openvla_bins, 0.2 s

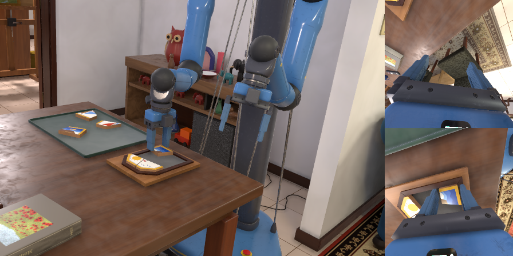R -114 55 1329, -10 94 34, 74 -16 66, 52. L 129 10 1049, -27 96 4, 96 27 -3, 94. Base. Camera 558, 10 -93 -34

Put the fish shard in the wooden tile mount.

119 116 127 129 123 126 188 128 128 128 128 128 128 255 128 128 128
